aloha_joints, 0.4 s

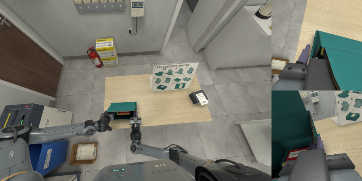R joints -3 2 -79 64 79 -6 30, 343 -14 919, 97 -8 -23, -9 -100 -3, 6. L joints 52 53 -119 117 8 -61 101, 348 205 937, 53 -2 -85, 1 -100 3, 48. Torso joints 638. Base. Camera 215 -5 1745, 36 -3 -93, -9 -100 0
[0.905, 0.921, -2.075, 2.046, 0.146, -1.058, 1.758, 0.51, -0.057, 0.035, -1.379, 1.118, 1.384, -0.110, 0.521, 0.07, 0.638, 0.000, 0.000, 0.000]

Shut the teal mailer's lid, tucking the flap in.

[0.918, 0.950, -2.090, 2.099, 0.170, -1.079, 1.727, 0.60, -0.057, 0.030, -1.378, 1.109, 1.386, -0.106, 0.525, 0.00, 0.638, 0.000, 0.000, 0.000]
